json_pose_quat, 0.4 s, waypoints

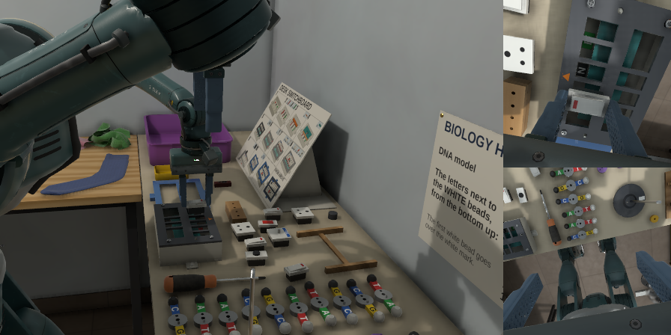R 349 -50 389, 0 0 -100, 0 -100 0, 110. L 378 287 96, 0 1 -100, -100 0 0, 45. Base. Camera 244 -726 562, 24 91 -35, 97 -24 4
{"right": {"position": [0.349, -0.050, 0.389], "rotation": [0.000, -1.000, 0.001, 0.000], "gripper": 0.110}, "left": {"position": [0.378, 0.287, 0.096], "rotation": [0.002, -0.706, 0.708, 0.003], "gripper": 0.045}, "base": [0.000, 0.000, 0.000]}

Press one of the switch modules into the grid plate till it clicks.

{"left": {"position": [0.380, 0.286, 0.085], "gripper": 0.033}}
